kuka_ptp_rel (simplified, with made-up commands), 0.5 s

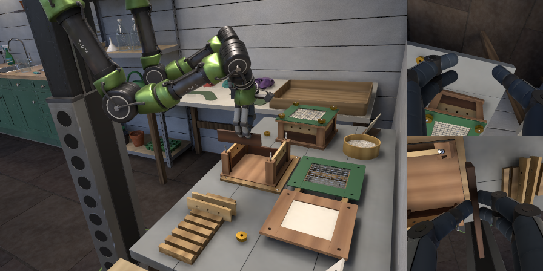R joints -9 14 100 31 -98 121, 546 -104 199, -2 -11 -99, -23 -97 11, 1, tips 0 -9 144, 12 9 146, -12 9 146. L joints 19 -4 121 -37 -97 -125, 405 399 203, 0 0 -100, 8 100 0, 41, tips 0 30 145, 12 -29 146, -12 -29 146. Torso joints 788. Base. Camera 715 -913 565, -32 86 -40, 95 31 -10

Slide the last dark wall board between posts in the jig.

R: PTP_REL {A1 -2.66, A2 0.60, A3 -9.29, A4 -1.25, A5 8.53, A6 -2.13}
R: GRIP(0.0)
